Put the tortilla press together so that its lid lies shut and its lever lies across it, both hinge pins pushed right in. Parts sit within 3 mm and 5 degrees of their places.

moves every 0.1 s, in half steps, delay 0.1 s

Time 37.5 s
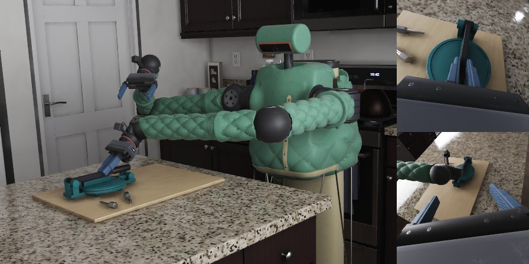C510 R434555756475551418404498528110e434587910 L413609678442559444430500572014e554566644

L504502501
hold
hold
L502500500500500500515
hold
hold
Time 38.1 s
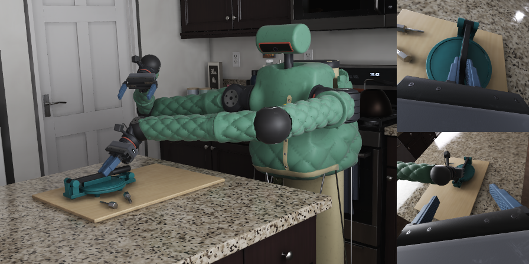C510 R434555756475551418404498528110e434587910 L413610678442559444430500572024e554567644

hold
L504496501
hold
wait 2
L504466499
L511434496
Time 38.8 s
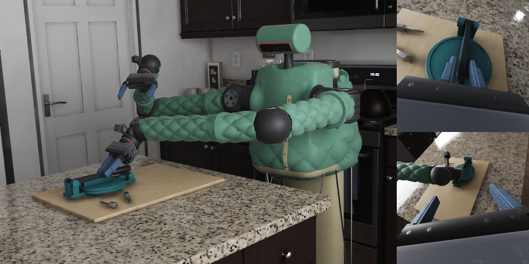C510 R434555756475551418404498528110e434587910 L413610678442559444430500572029e554567644

L537418489e521462486
L567428481e545464471
L590440472e563472460
L601460468e575484456
L603468466500500498500e578490457
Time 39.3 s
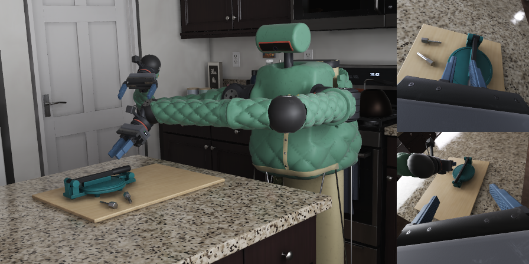C510 R434555756475551418404498528110e434588909 L427593674442558444430500572029e564558638

L603472466e582488460
L603474466502500498500e586492461
L607474467e592494462
L609472468e593492466
L607474467
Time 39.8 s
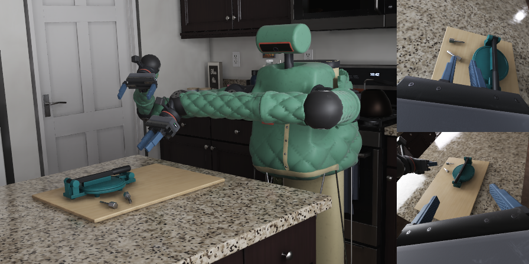C510 R434555756475551418404498528110e434588909 L453587665442559444431500572029e588554627

L605474467500500498500
L607474465
L605474467503500496500e600494482
L605474465e605492485
L603474466e602496491
